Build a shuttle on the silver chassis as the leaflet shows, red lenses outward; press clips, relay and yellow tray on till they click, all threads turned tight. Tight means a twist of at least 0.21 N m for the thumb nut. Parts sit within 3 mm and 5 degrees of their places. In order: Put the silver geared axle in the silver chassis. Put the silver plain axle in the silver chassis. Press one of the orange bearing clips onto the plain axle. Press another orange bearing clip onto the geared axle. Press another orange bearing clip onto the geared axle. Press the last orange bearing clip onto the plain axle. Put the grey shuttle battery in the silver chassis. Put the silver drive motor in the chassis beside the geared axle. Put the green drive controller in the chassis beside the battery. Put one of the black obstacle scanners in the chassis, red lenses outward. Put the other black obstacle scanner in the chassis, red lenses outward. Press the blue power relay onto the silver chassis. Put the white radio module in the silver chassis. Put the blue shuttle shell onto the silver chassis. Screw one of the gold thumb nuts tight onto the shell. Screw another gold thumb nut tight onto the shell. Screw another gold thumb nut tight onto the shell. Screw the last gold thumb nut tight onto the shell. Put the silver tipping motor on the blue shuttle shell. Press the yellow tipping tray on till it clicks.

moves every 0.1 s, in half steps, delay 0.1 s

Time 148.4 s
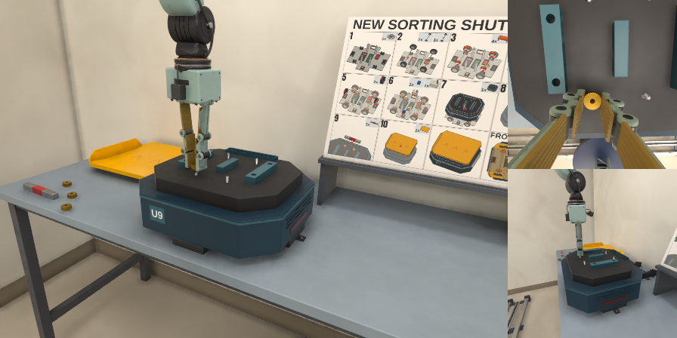C520 R462575472500600501579500439028e431402400

R500524500
hold
hold
R500502503500500500510
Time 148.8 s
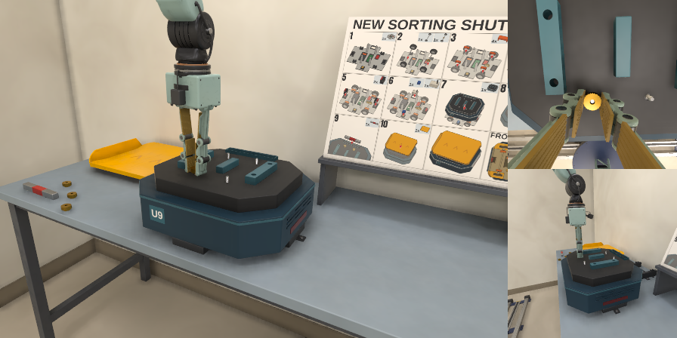C520 R462578471500600500579500439027e431404402

R499502502500500500506
hold
hold
R500500500500500500479
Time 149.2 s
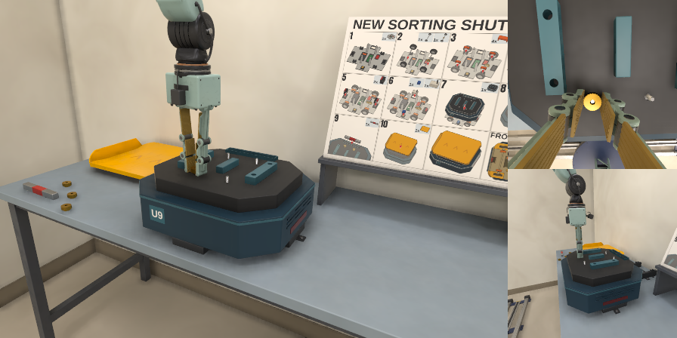C520 R462579472500600500579500439034e431404402

R501496498
R500494500500506500500
R500494500500534500500
R500494500500564500500
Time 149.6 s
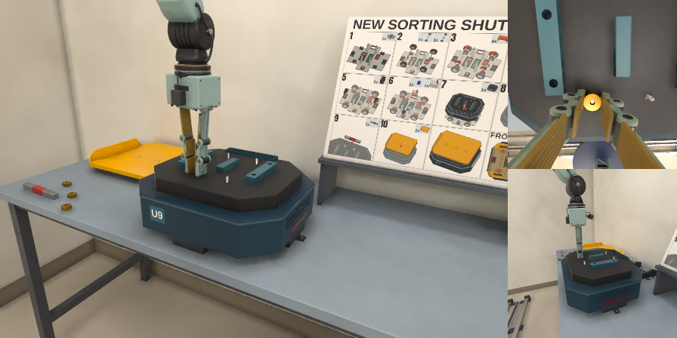C520 R462579471500600500578500438027e431404402

R500494500500580500500
R500494500500584500500
R500494500500584500500
R500494500500584500500
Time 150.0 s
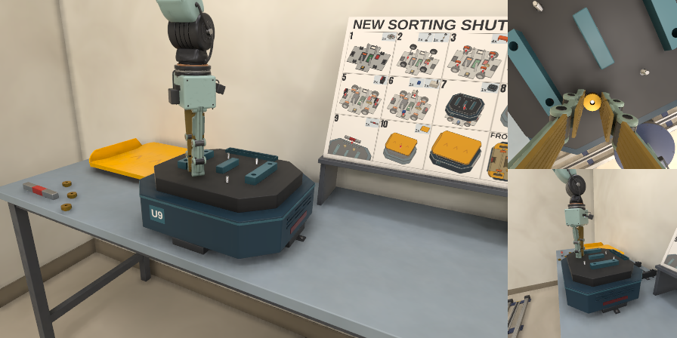C520 R462579471500600500536500407027e431404402

R500494500500582500500
R500494500500582500500
R500494500500582500500
R500494500500584500500
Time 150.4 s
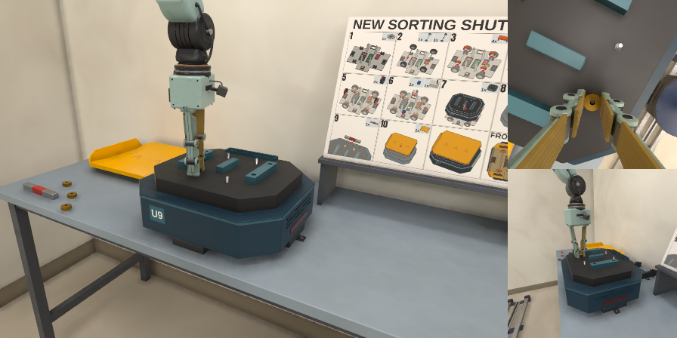C520 R462579471500600500475500403027e431404402

R500494500500584500500
R500494500500582500500
R500494500500582500500
R500494500500584500500
